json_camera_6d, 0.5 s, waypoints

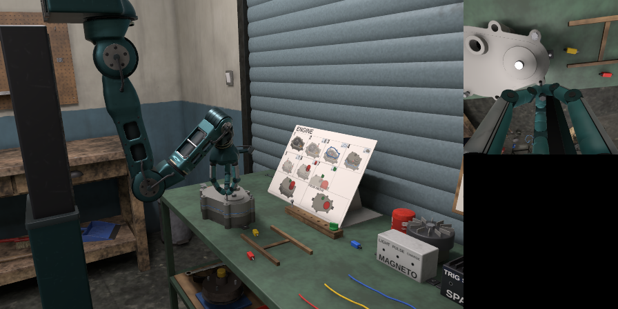R -17 113 1187, 5 97 24, -15 24 -96, 1, tips 0 -6 152, 9 5 152, -9 5 152. Base. Camera 520, -5 -97 -24
{"arm": {"position": [-0.017, 0.113, 1.187], "rotation": [0.987, -0.009, -0.161, -0.154, 0.240, -0.959], "gripper": 0.001, "thumb": [0.000, -0.006, 0.152], "index": [0.009, 0.005, 0.152], "middle": [-0.009, 0.005, 0.152]}, "base": [0.000, 0.000, 0.000]}

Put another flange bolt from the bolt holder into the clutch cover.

{"arm": {"position": [-0.017, 0.120, 1.192], "rotation": [0.987, -0.017, -0.162, -0.157, 0.156, -0.975], "gripper": 0.000, "thumb": [0.000, -0.001, 0.149], "index": [0.000, 0.000, 0.148], "middle": [0.000, 0.002, 0.148]}, "base": [0.000, 0.000, 0.000]}
